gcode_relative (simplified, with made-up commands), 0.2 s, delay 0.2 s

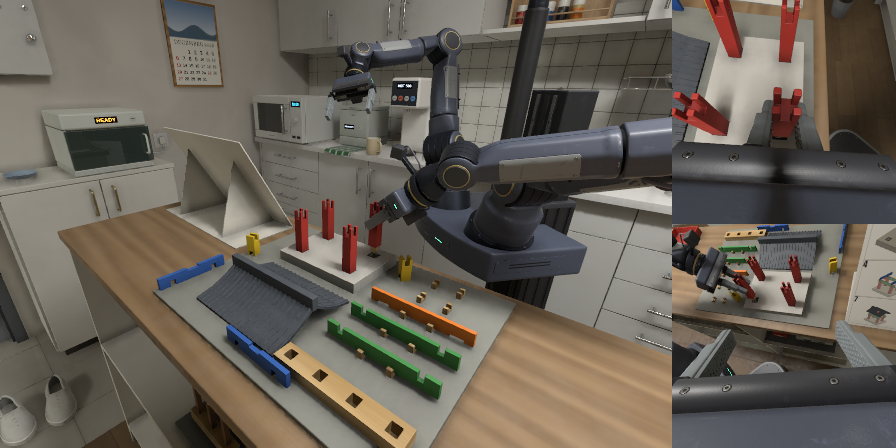R 410 -108 1202, 29 70 -66, 83 -53 -19, 110. L 409 197 995, 47 -58 -67, -77 -63 0, 21. Base. Camera 610 846 1269, -16 -91 -38, -99 17 1

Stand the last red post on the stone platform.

T2 G91 G1 X-0.3 Y0.9 Z-7.3 A0.0 B0.0 C0.0 S0.0
